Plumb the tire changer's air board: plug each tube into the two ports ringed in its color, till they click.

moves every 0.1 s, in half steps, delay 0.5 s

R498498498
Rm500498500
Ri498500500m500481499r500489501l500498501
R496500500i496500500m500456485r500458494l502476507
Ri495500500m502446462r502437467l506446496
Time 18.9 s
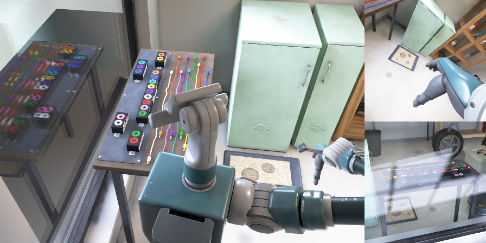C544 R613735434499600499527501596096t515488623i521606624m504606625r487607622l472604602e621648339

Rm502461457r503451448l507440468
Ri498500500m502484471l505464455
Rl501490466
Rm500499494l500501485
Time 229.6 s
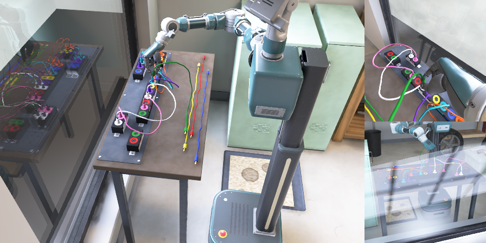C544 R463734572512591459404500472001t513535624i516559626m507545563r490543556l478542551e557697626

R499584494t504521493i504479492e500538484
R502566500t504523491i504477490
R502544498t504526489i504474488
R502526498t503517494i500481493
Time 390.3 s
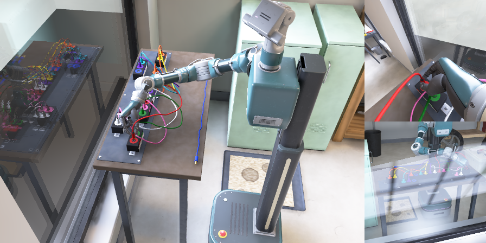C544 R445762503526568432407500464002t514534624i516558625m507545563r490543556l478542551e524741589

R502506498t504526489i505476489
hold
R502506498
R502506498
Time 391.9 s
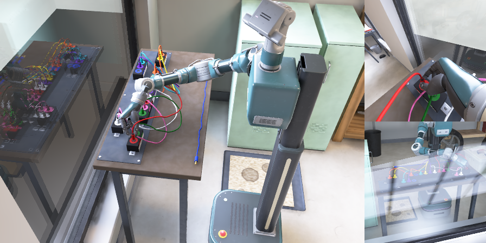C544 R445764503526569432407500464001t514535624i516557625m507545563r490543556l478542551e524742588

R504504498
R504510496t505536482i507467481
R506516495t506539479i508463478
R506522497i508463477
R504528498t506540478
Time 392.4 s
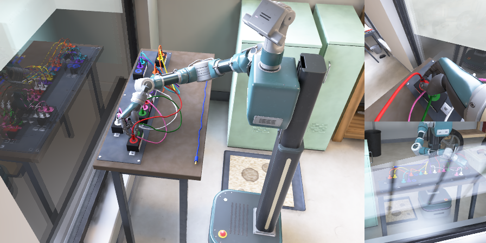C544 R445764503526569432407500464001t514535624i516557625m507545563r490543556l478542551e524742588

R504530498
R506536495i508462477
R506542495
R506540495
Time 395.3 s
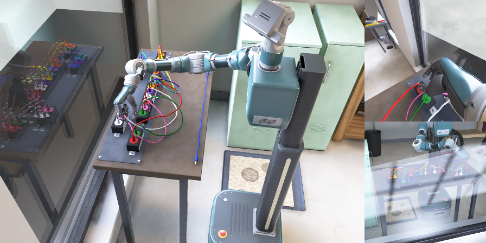C544 R444744508535579449418499443009t515530624i516564625m506543574r490541566l479539559e515728587

R577500470510438539500
R578500472506436540500
R578500474502436540500
R578500476496436539500
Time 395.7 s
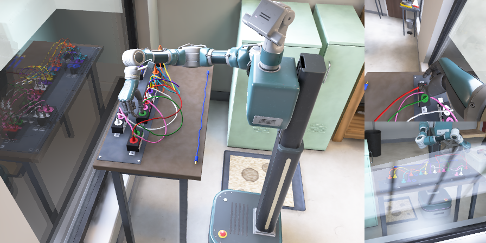C544 R455735504531593482452499413009t515530624i516564625m506543574r490541566l479539559e509719584

R578500476492438539500e513516513
R576500479488438537500
R576502479483436536500
R576502479479436534500
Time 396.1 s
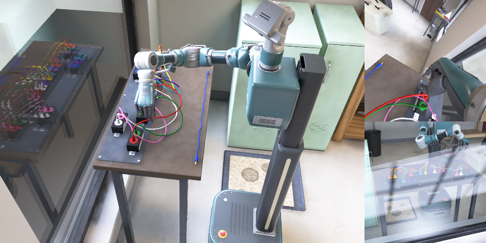C544 R470735499507600498495498400009t515530624i516564625m506543574r490541566l479539559e509719584

R578504478475436531500
R578504480470436527500
R578510480468436525500
R574520481466436521500
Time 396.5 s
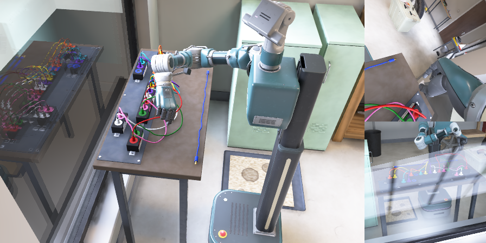C544 R485735495481598490539498408009t515530624i516564625m506543574r490541566l479539559e512722586

R559550484464436518500
R539578488465438513500
R519592492475454508500
R508590495484474504500
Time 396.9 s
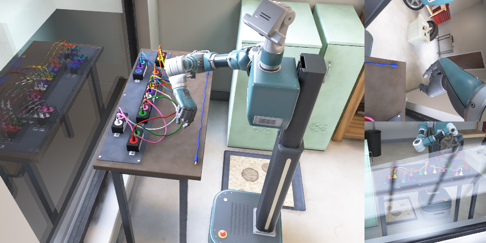C544 R500735490470587462576497435009t515530624i516564625m506543574r490541566l479539559e516731588

R502576498494490501500
R502558500
R502530498
hold
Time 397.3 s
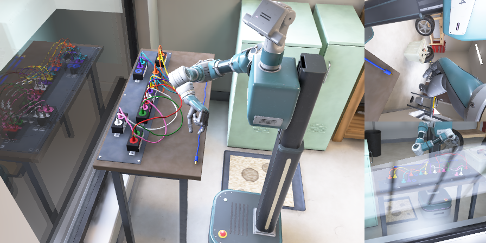C544 R512743486483570431596497474009t515530624i516564625m506543574r490541566l479539559e526744587

hold
hold
R502500498
R502504498
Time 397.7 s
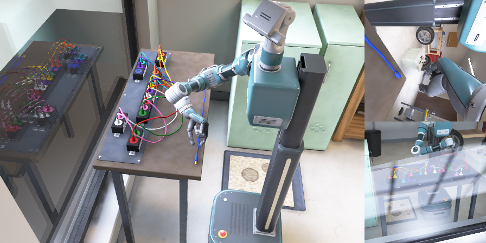C544 R514758485491565424599497486009t515530624i516564625m506543574r490541566l479539559e533751586

R500522500
R500544500502498502500
R500562500
R502570500502496502500
R502562500
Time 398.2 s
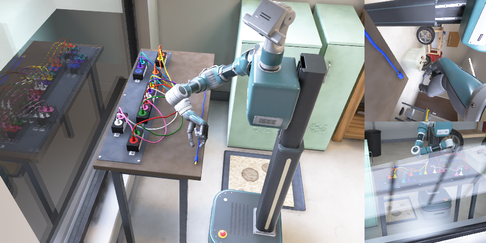C544 R514760485491565425599497486009t515530624i516564625m506543574r490541566l479539559e533752586

R502548500
R500534498
R500526498
R502520498
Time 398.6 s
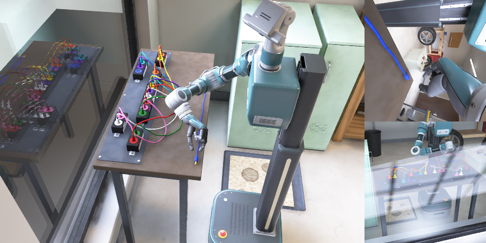C544 R513768485491565425599498486009t515530624i516564625m506543574r490541566l479539559e536754586

R502516498
R502512498
Rt501501500
Rt502507498i501494498m500500499r500500499l500500499
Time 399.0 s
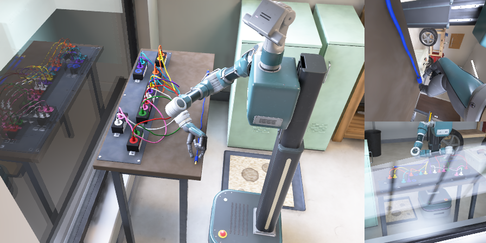C544 R513778486492566425599498488009t515530624i516564625m506543574r490541566l479539559e539757586

Rt502513497i502488497m500500497r500500497l500500497
Rt502514496i502486496l501500497
Rt502512496i503485495m500500497r500500497
Rt501503499i501492498m500500497r500500497l501501498
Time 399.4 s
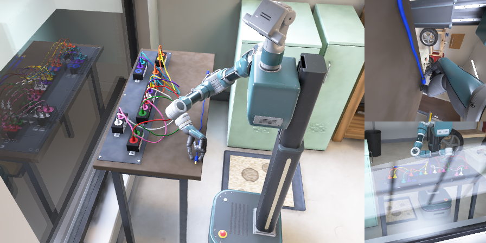C544 R513781486492565425599498488008t514530624i515564625m506543574r490541566l479539559e540757585

Rt501501500m500500497l500500498
Rt502509497i503485495m500500497r500500497l500500498
Rt502518493i504477491m500500497l500500498
Rm500500497r500501497l500501498
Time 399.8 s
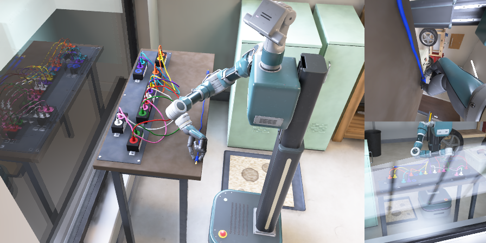C544 R514781486492565424599498488000t515537623i515562625m506544572r490541564l479539557e540757585

Rt503518493i505476491m500500497l500501498
Rr500501498
Rt503519492i501476490m500501498r500501498l500501499
Rl500501499
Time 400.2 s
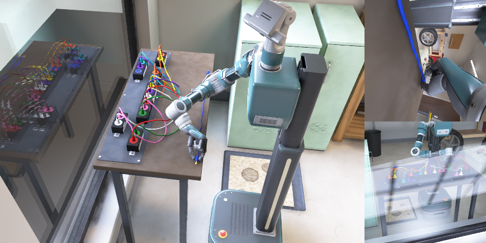C544 R514781486493565424599497488001t515537623i515562625m506544568r490540561l479540555e540757585

Ri493485493r499501499
Rt511517494i493490496r499501499
hold
Rt515515495i497487494
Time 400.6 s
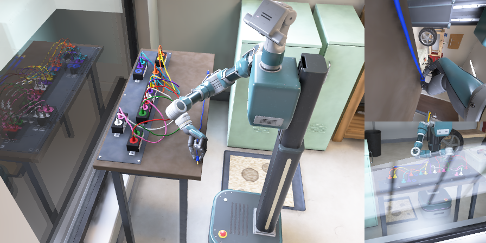C544 R514779484493564423599497488000t513539622i524559625m506544564r490541558l478541552e539757585

Rt517517495i500484493
hold
hold
R496514496t515513497i499486493
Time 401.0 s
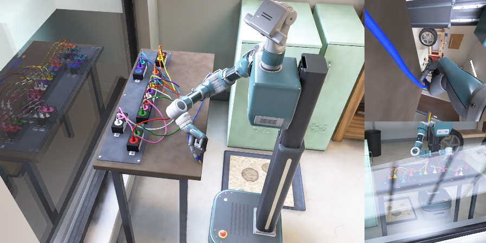C544 R514780486492565424599498488000t501544619i522550622m506545563r490542556l478542551e540757586

R495500494t516510498i500488494m500500501r500500501l500500501
R497490494t515499503i498498499m500500502r500500503l501498503e492492505
R499484494t513487506i497510502m500500506r500498508l501499505
R502486500t514485506i498513502m500499509r500498505l500499504
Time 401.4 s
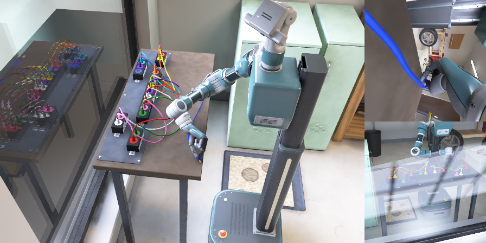C544 R514780486492565425599498488000t499548617i521549622m506545563r490543556l478542551e540757586

Rt514489503i497511501r500499503l500499502
Rt514492502i498507501m500499504r500500502l500500502
Rt506497501i499502501m500500502
Rt501501500i500499500r500500502l501500502
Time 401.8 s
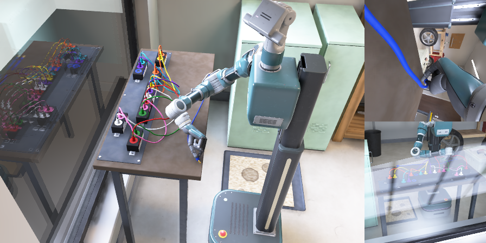C544 R513780486492566425599498488000t497546618i518550623m506545564r490542557l478541552e539757585

Rr500500502
Rt498501500
Ri500499500l500499501
hold
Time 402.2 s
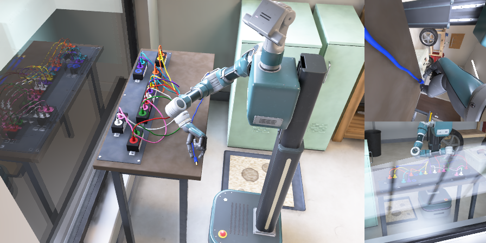C544 R513778486492566425599498488010t515529624i515565625m506544573r490541563l478540557e538756586

R508502497500500502500
R512502497500500504500
R510506499500498504500
R504510498
R502510498t501501500
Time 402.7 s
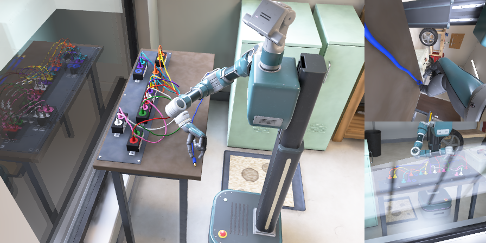C544 R513778486492566425599498488009t515530625i515564626m507544574r490541566l478539559e538756586

hold
hold
Rt504502500
Rt505502500
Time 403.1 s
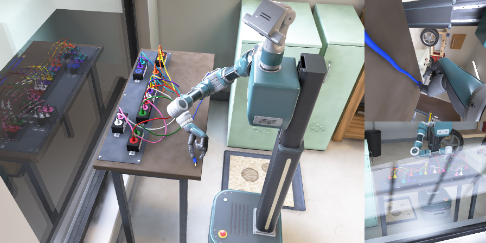C544 R515778486491565425599500488010t514529625i515564626m507544574r490541566l478539559e539756587

hold
Rt504502500i500497500
Rt503502500i501495500
Ri501494500
Rt503501500i501494500
Ri501494500
Ri501494500
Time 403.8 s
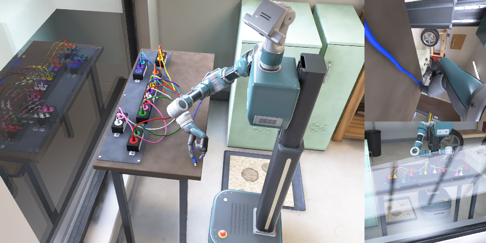C544 R514779486491565425599500488010t512529625i515564626m507544574r490541566l478539559e539756587

Rt503504499i500497499
Rt503509498i500494497m500500499r500500499l501500499
Ri501495497m500500498r500500498l501501498
Ri500499498m500500497r500500497
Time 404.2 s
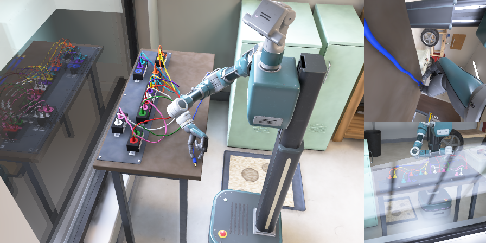C544 R514779486491565425599500488006t512529625i516556626m507544574r490541566l478539559e539756587

hold
Rm500500498l500500499
Rt504507499i501497499r500500499
Ri500497500
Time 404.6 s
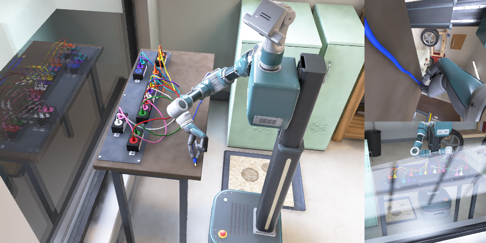C544 R514779486491565425599500488000t512531624i517548624m507544573r490541565l479539559e539756587

hold
hold
R502502496t504503500i500502500m500500501r500500501
R500498498t504499501i499509501m500500503r500500502l500500502
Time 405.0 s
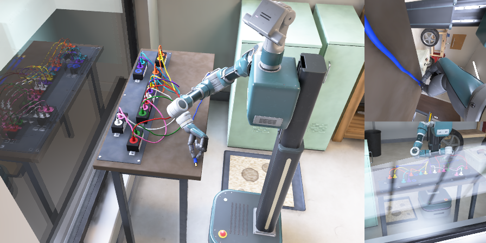C544 R514779486491565425599500488000t512534623i517549623m507544570r490541563l479540557e539756587

Rt503496501i498514501m500500504
Rt503496501i498512501r500500502
Rt503497500r500500502l500500501
R502498498t503498500
R502488498500500502500t503499500
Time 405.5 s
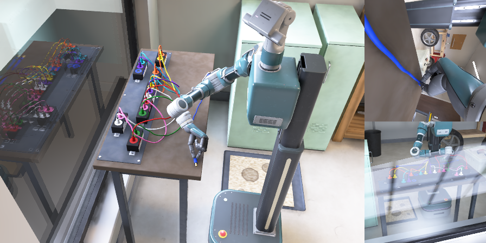C544 R514779486491565425599500488000t512534624i517549624m507544570r490540563l479540557e539756587

R502472498t502500500l501499501
R502454498t500501500
R502444498t499501500
R502460498
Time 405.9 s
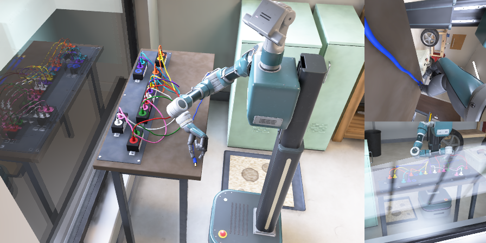C544 R514779486491566425599500488008t514530625i515562625m507544574r490540565l478540559e539756587

R502484498
hold
hold
hold
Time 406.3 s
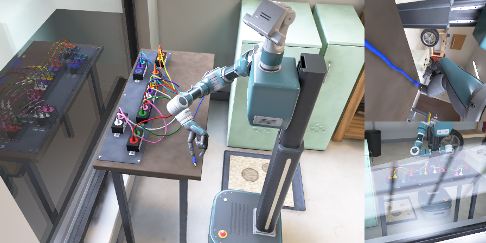C544 R514774486491565425599501488009t516529624i515563625m507544574r490540566l479539560e538755587

hold
hold
hold
R493510493500490498500
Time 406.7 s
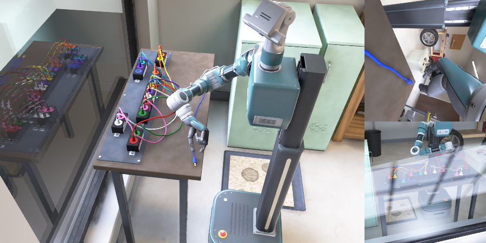C544 R514768486491566425599501488009t515530624i515563625m507544574r490540566l479539560e536754587

R487522487500478496500
R482528484500472496500
R485528485502474496500
R489530489502480496500
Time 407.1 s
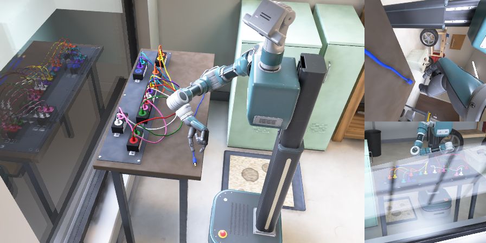C544 R514768486491565425599501488009t515530624i515563625m507544574r490540566l479539560e536754587

R495532494502486498500
R500528498
R502522498
R502518498
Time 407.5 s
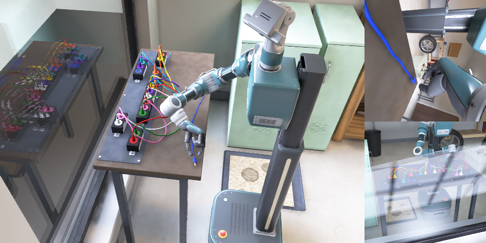C544 R512773484503565424600499503009t515530624i515563625m507544574r490540566l479539560e532754582

R502516498
R502510498
Rt501500500
R502506498
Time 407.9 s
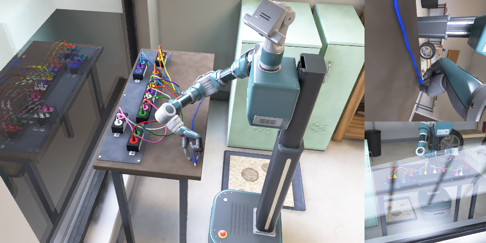C544 R511778483511566425599497511009t515530624i515563625m507544574r490540566l479539560e529754577

Ri500501500
Rt502500500
hold
Rt502503500i500498500
Rt502505500i501496500
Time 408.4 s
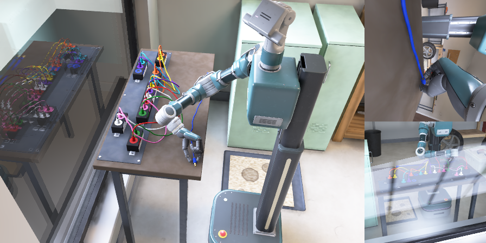C544 R511781483510565425599497511008t514530624i515563625m507544574r490540566l479539560e530755577

hold
Rt502505500i501495500
Rt501505500i501494500
Rt501505500i501494500
Rt501505499i501493498
Rt503514495i503484494m500500497r500500497l500501498
Rt504523490i505475488l501500497
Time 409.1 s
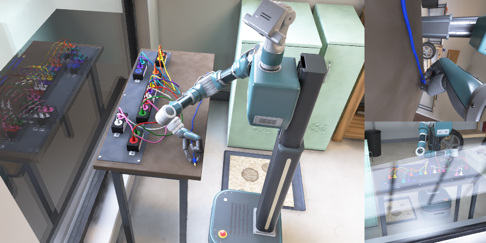C544 R511781483511565425599497511005t514533624i515562626m507544574r490540566l479539560e530755577

Rt503524489i505473487m500500497r500500497l501500497
Rt503524490i505472488m500500497r500500497l501500497
Rm500500497r500500497
Rm500500497r500500497l500500498
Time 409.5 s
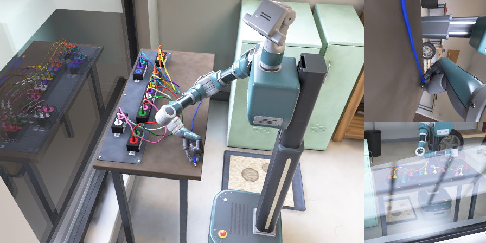C544 R511780483511565425599497511002t514535625i515561626m507544574r490540566l479539560e530755577

Rm500500497r500500497l500500498
hold
R498506498m500500497r500501497l500501498
R500500498500500500500
